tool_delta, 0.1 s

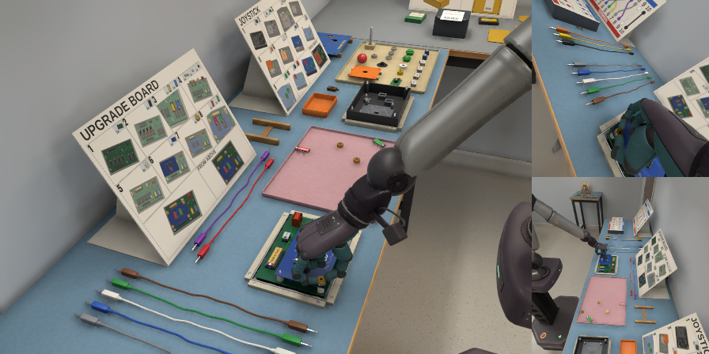R 76 662 625, 1 100 0, -99 1 -15, 4, tips 18 33 106, 19 59 108, 7 45 63, -10 42 57, -22 41 51. Base. Camera 693, -2 57 82, 100 3 0

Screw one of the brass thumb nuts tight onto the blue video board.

R501499502500499522496t501505498i500492496m500501499r499500500l500500500 B500500500
